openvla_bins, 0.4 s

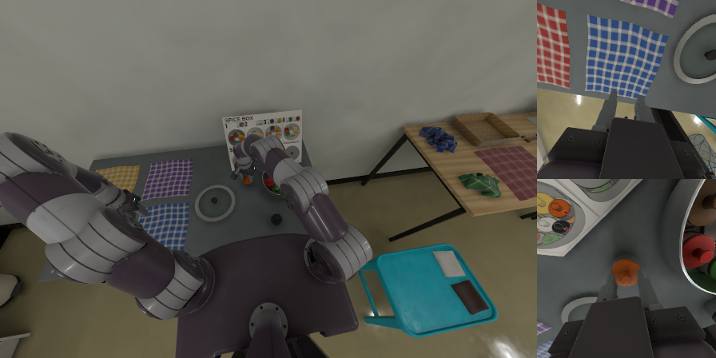R -114 -7 960, 0 52 85, 95 27 -16, 37. L -506 136 698, 0 53 85, 99 -14 9, 33. Base. Head -10 58. Camera 1674, 0 -53 -85

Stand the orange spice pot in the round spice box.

128 130 131 128 128 128 100 128 128 128 128 128 128 89 128 128 128 128 128
